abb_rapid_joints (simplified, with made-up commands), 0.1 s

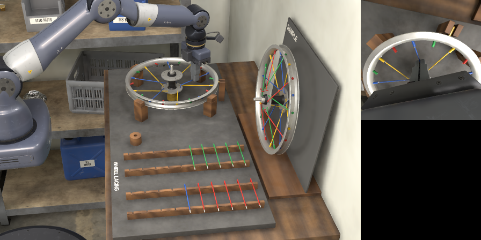R joints -18 67 36 1 76 -6, 674 201 92, 0 1 -100, 40 -92 -1, 1. Torso joints 542. Base. Camera 334 -1432 1036, 14 82 -56, 98 -17 0
MoveAbsJ [-17.9,67.4,36.3,0.5,76.1,-5.9], v10, fine, tool0;
g_MoveTo 1.3;
Set_torso [541.9];
Set_base [0.0,0.0,0.0];

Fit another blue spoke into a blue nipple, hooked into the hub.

MoveAbsJ [-17.8,66.7,37.8,0.7,74.6,-6.0], v60, fine, tool0;
g_MoveTo 0.3;
Set_base [0.0,0.1,0.0];
